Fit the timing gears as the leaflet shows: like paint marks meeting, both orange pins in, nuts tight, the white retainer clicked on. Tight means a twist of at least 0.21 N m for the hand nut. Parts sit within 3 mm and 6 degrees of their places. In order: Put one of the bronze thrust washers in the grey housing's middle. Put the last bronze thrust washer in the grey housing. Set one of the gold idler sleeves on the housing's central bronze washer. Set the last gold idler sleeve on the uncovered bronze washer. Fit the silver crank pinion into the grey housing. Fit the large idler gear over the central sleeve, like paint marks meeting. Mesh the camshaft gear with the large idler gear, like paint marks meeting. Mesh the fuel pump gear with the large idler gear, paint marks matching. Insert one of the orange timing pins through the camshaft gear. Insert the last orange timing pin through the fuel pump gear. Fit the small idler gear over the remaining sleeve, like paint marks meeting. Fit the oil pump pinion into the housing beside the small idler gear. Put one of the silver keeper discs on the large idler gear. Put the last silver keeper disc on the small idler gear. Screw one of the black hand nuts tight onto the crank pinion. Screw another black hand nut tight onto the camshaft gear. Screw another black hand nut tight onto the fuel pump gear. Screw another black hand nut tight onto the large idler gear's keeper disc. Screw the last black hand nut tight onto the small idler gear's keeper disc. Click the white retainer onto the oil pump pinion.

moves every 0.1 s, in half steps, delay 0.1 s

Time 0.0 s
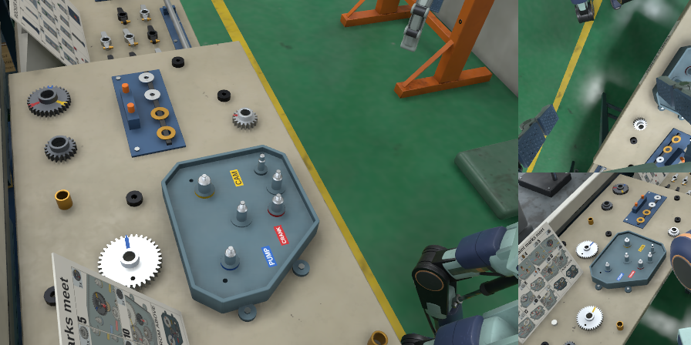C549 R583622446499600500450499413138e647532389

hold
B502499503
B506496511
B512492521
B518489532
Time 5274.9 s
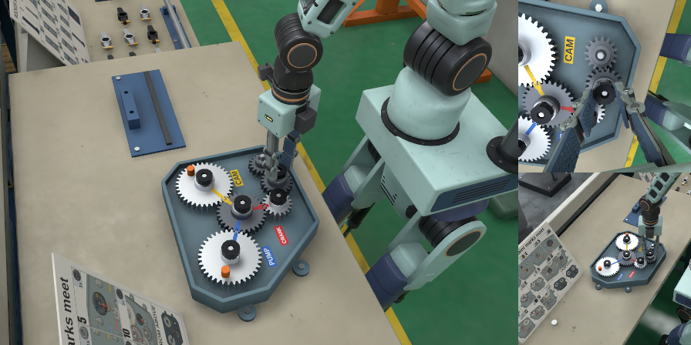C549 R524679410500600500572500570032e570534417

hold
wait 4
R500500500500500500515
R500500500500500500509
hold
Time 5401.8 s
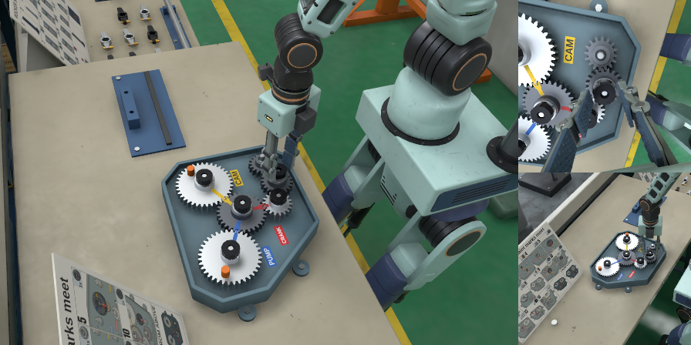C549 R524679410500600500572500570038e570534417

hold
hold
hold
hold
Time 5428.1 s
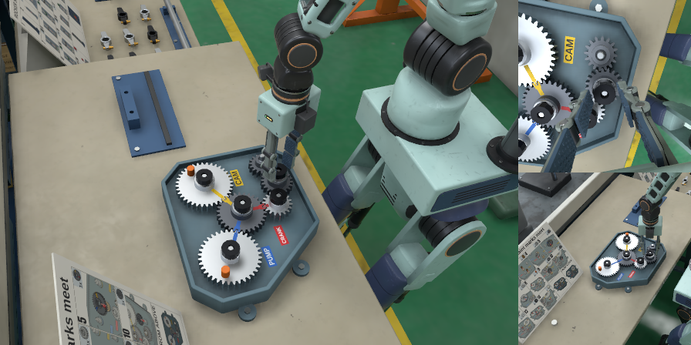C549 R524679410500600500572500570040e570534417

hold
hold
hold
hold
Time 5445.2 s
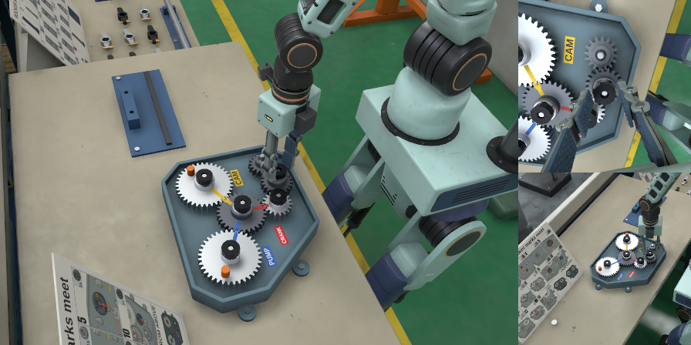C549 R524679410500600500572500570037e570534417

hold
hold
hold
hold
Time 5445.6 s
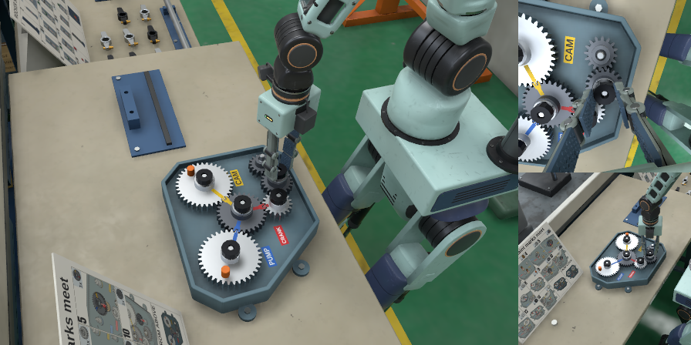C549 R524679410500600500572500570031e570534417

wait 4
R500500500500500500515
R500500500500500500509
hold
hold
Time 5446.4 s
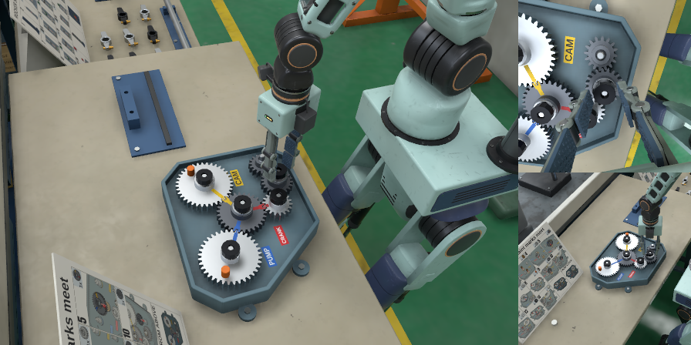C549 R524679410500600500572500570046e570534417

hold
hold
hold
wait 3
R500500500500500500478
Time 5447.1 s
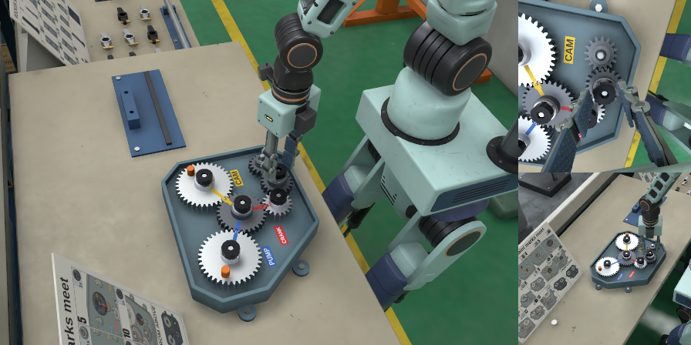C549 R524679410500600500572500570040e570534417

hold
hold
hold
hold
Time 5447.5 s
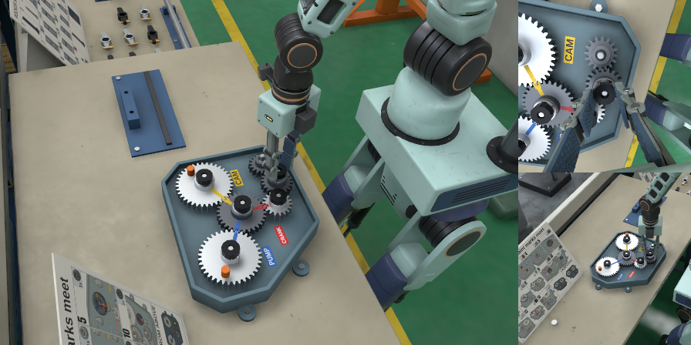C549 R524679410500600500572500570032e570534417

hold
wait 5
R500500500500500500515
R500500500500500500509
hold
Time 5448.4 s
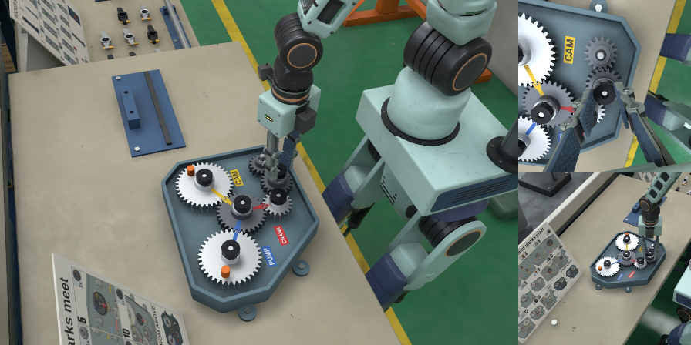C549 R524679410500600500572500570032e570534417

hold
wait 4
R500500500500500500478
hold
hold
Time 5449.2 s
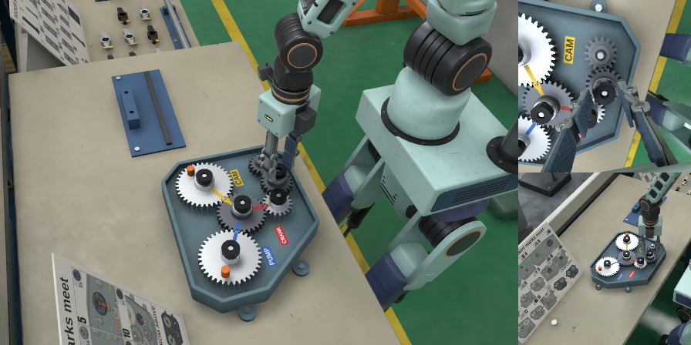C549 R524679410500600500572500570040e570534417

hold
hold
hold
hold
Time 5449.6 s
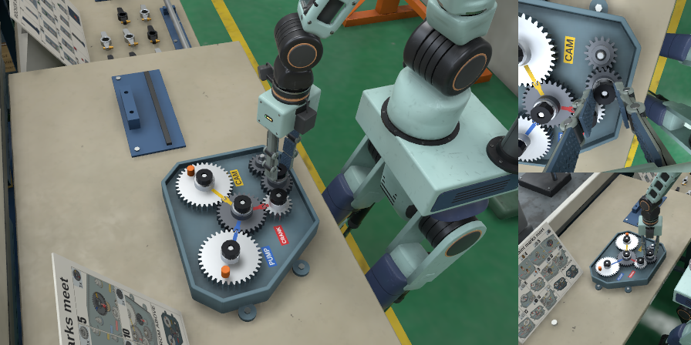C549 R524679410500600500572500570031e570534417

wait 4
R500500500500500500514
R500500500500500500509
hold
hold
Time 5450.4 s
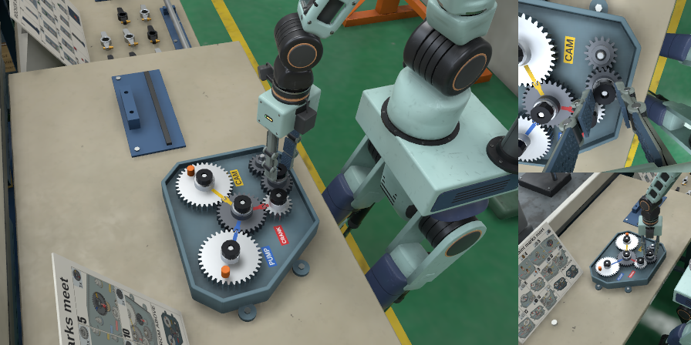C549 R524679410500600500572500570038e570534417

hold
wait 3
R500500500500500500478
hold
hold
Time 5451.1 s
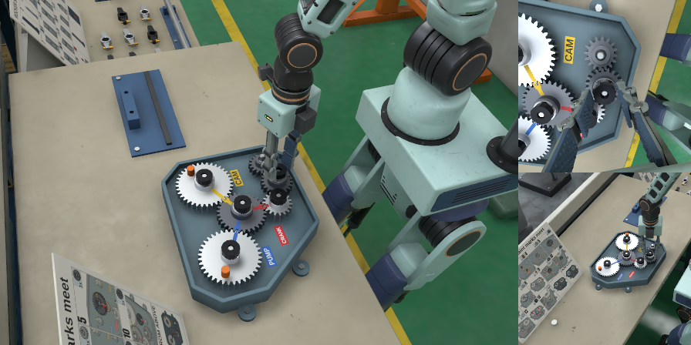C549 R524679410500600500572500570033e570534417

hold
hold
hold
hold
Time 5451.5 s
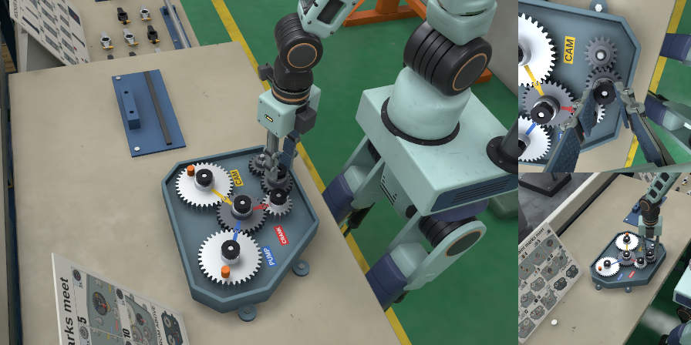C549 R524679410500600500572500570031e570534417

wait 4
R500500500500500500515
R500500500500500500509
hold
hold
hold
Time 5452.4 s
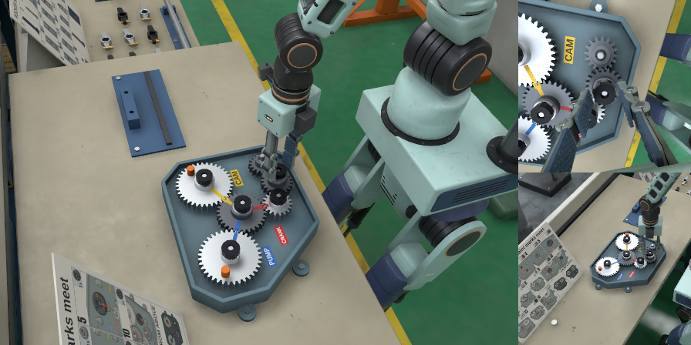C549 R524679410500600500572500570041e570534417

hold
hold
hold
R500500500500500500478
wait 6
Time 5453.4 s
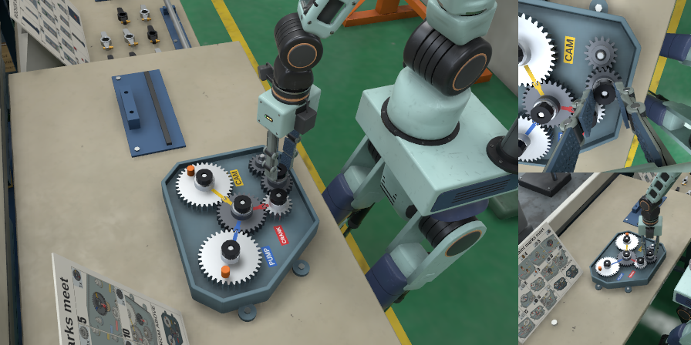C549 R524679410500600500572500570032e570534417

hold
hold
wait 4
R500500500500500500515
R500500500500500500509
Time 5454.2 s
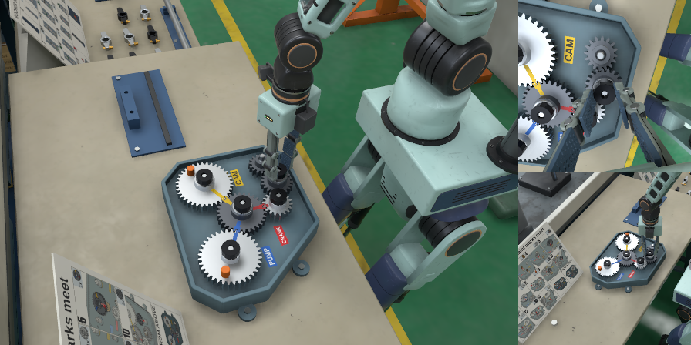C549 R524679410500600500572500570031e570534417

hold
hold
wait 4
R500500500500500500478
hold
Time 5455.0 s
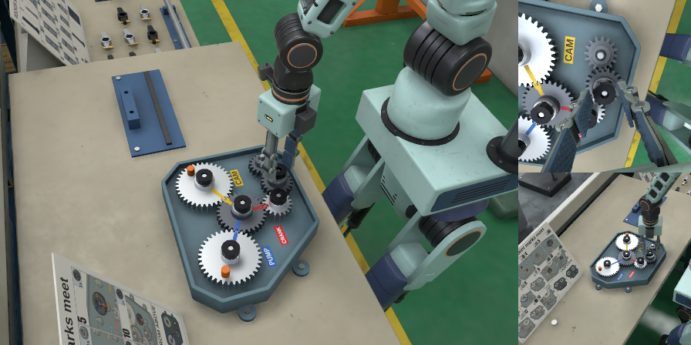C549 R524679410500600500572500570040e570534417

hold
hold
hold
hold
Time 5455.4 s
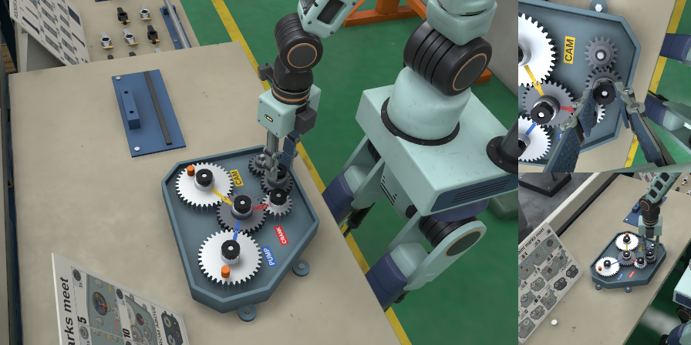C549 R524679410500600500572500570032e570534417

hold
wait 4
R500500500500500500514
R500500500500500500509
hold
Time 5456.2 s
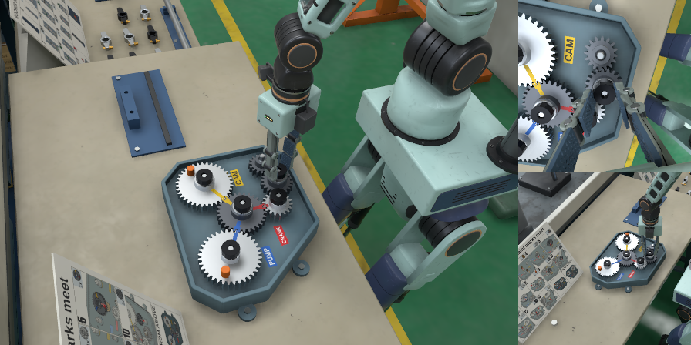C549 R524679410500600500572500570035e570534417

hold
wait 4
R500500500500500500478
hold
hold
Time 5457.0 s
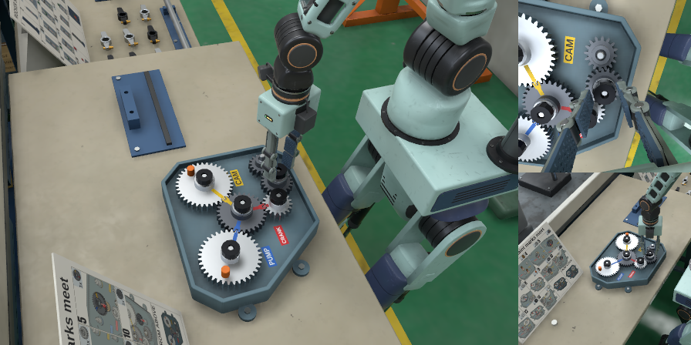C549 R524679410500600500572500570035e570534417

hold
hold
hold
hold
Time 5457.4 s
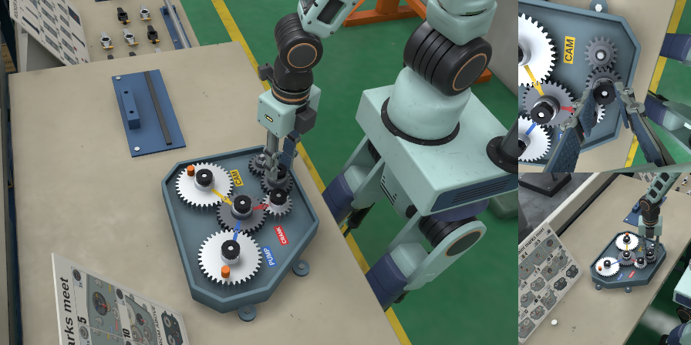C549 R524679410500600500572500570031e570534417

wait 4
R500500500500500500515
R500500500500500500509
hold
hold
hold
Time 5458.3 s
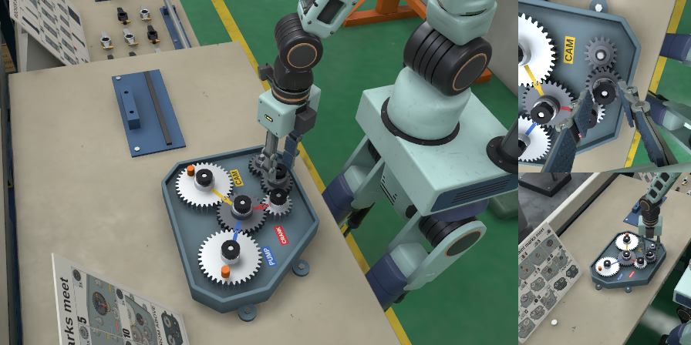C549 R524679410500600500572500570041e570534417

hold
hold
hold
R500500500500500500478
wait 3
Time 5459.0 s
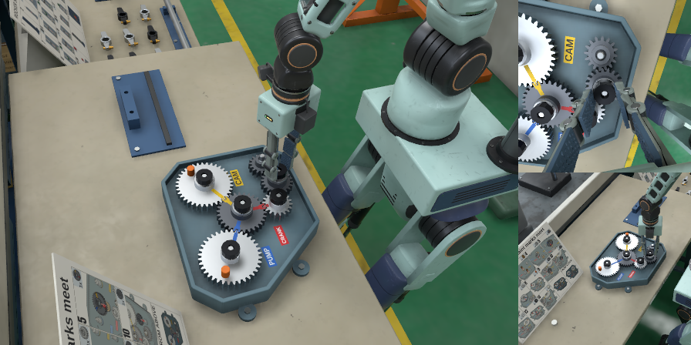C549 R524679410500600500572500570032e570534417

hold
hold
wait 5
R500500500500500500514
R500500500500500500509
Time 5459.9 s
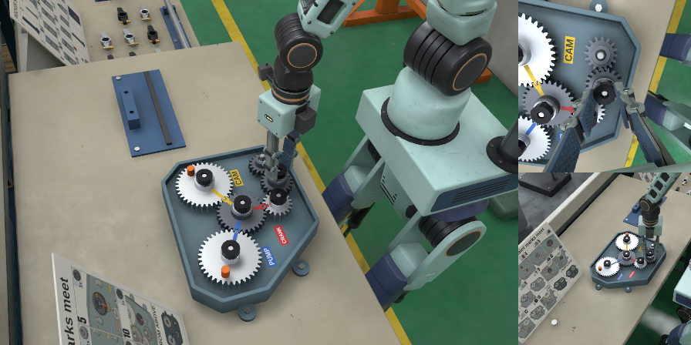C549 R524679410500600500572500570031e570534417

hold
hold
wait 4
R500500500500500500478
hold
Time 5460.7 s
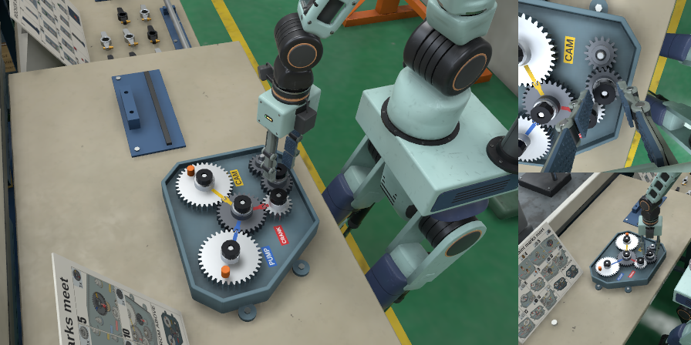C549 R524679410500600500572500570041e570534417

hold
hold
hold
hold
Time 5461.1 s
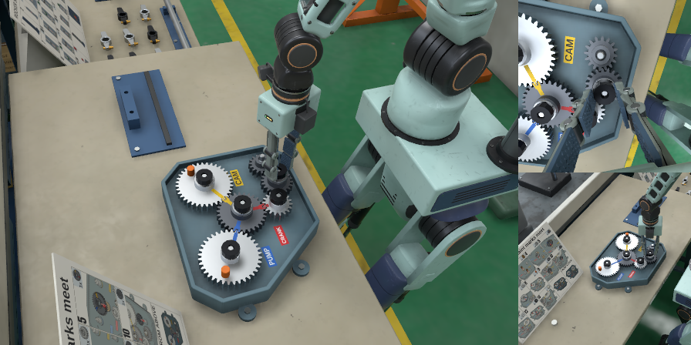C549 R524679410500600500572500570032e570534417

hold
hold
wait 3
R500500500500500500514
R500500500500500500509
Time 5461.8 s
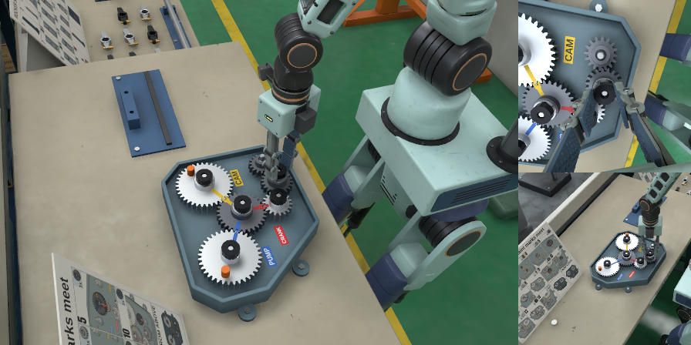C549 R524679410500600500572500570031e570534417

hold
hold
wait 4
R500500500500500500478
hold
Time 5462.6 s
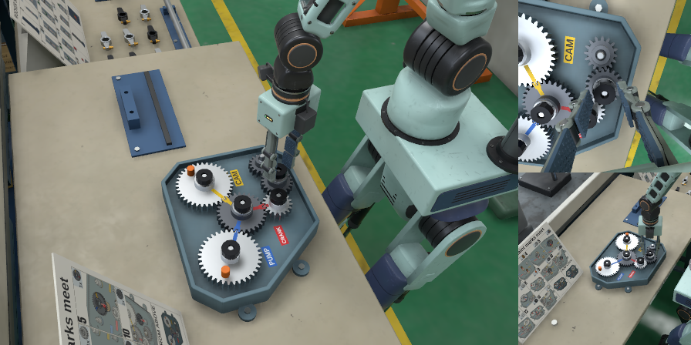C549 R524679410500600500572500570040e570534417

hold
hold
hold
hold
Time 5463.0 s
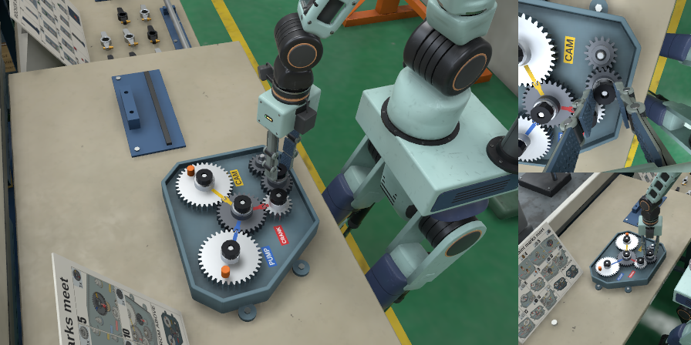C549 R524679410500600500572500570032e570534417

hold
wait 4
R500500500500500500514
R500500500500500500509
hold
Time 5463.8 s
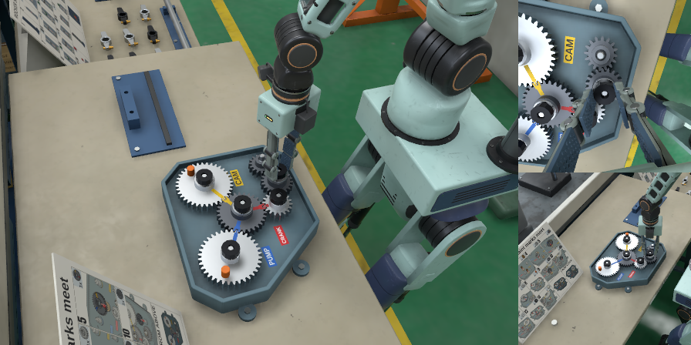C549 R524679410500600500572500570033e570534417

hold
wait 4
R500500500500500500478
hold
hold
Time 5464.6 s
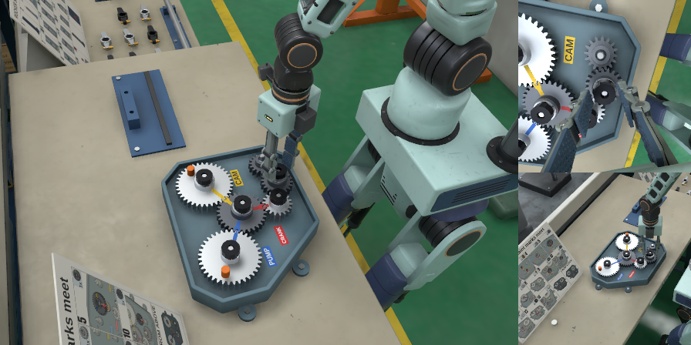C549 R524679410500600500572500570040e570534417

hold
hold
hold
hold
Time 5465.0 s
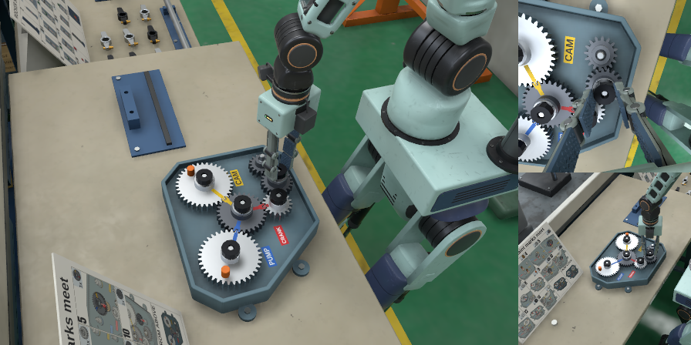C549 R524679410500600500572500570031e570534417

hold
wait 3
R500500500500500500515
R500500500500500500509
hold
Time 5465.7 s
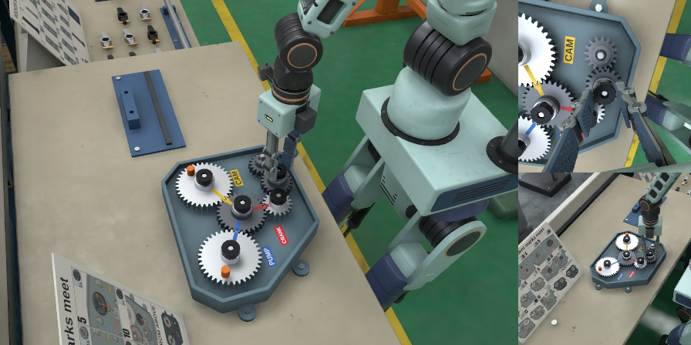C549 R524679410500600500572500570039e570534417

hold
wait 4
R500500500500500500478
hold
hold
